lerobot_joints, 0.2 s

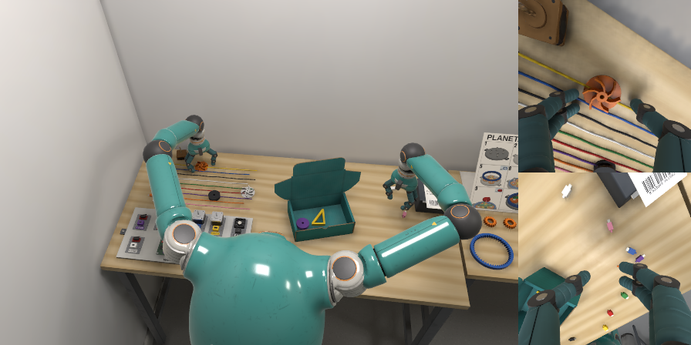R joints 118 87 -107 98 -71 79 -33, 471 -383 148, -1 -1 -100, -48 -88 1, 40, tips 0 -29 145, 12 28 147, -12 28 147. L joints 106 60 -120 58 -54 64 -51, 591 397 19, -1 -1 -100, 52 -85 0, 72, tips 0 45 145, 12 -44 146, -12 -44 146. Torso joints 460. Base. Camera -544 -172 1406, 63 18 -76, 23 -97 -3
{"right_j1.pos": 118.2, "right_j2.pos": 87.4, "right_j3.pos": -107.0, "right_j4.pos": 97.8, "right_j5.pos": -70.9, "right_j6.pos": 78.7, "right_j7.pos": -32.5, "right_grip.pos": 32, "right_thumb_x.pos": 0.0, "right_thumb_y.pos": -29.1, "right_thumb_z.pos": 145.4, "right_index_x.pos": 11.5, "right_index_y.pos": 28.3, "right_index_z.pos": 146.7, "right_middle_x.pos": -11.5, "right_middle_y.pos": 28.4, "right_middle_z.pos": 146.7, "left_j1.pos": 105.6, "left_j2.pos": 59.9, "left_j3.pos": -120.3, "left_j4.pos": 57.7, "left_j5.pos": -53.7, "left_j6.pos": 63.9, "left_j7.pos": -51.3, "left_grip.pos": 57, "left_thumb_x.pos": 0.0, "left_thumb_y.pos": 45.4, "left_thumb_z.pos": 145.4, "left_index_x.pos": 11.5, "left_index_y.pos": -44.0, "left_index_z.pos": 146.4, "left_middle_x.pos": -11.5, "left_middle_y.pos": -43.8, "left_middle_z.pos": 146.4, "t1.pos": 459.5, "forward.pos": 0.0, "left.pos": 0.0, "turn_left.pos": 0.0}

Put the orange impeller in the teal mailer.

{"right_j1.pos": 118.1, "right_j2.pos": 87.2, "right_j3.pos": -107.0, "right_j4.pos": 97.6, "right_j5.pos": -70.9, "right_j6.pos": 78.7, "right_j7.pos": -32.6, "right_grip.pos": 32, "right_thumb_x.pos": 0.0, "right_thumb_y.pos": -29.5, "right_thumb_z.pos": 145.4, "right_index_x.pos": 11.5, "right_index_y.pos": 28.1, "right_index_z.pos": 146.7, "right_middle_x.pos": -11.5, "right_middle_y.pos": 28.5, "right_middle_z.pos": 146.6, "left_j1.pos": 104.6, "left_j2.pos": 59.4, "left_j3.pos": -120.1, "left_j4.pos": 57.1, "left_j5.pos": -53.7, "left_j6.pos": 63.3, "left_j7.pos": -51.6, "left_grip.pos": 58, "left_thumb_x.pos": 0.0, "left_thumb_y.pos": 45.2, "left_thumb_z.pos": 145.3, "left_index_x.pos": 11.5, "left_index_y.pos": -44.3, "left_index_z.pos": 146.4, "left_middle_x.pos": -11.5, "left_middle_y.pos": -44.2, "left_middle_z.pos": 146.4, "t1.pos": 459.5, "forward.pos": 0.0, "left.pos": 0.0, "turn_left.pos": 0.0}
